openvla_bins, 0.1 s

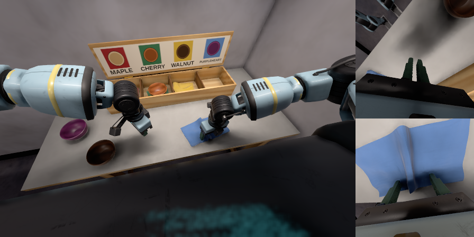R 158 82 594, 0 57 82, 93 -31 22, 74. L -148 57 511, 0 57 82, -71 -58 40, 11. Base. Head -12 55. Camera 550, 0 -57 -82

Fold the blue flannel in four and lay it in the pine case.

128 128 128 127 128 128 180 128 128 128 128 128 128 25 128 128 128 128 128
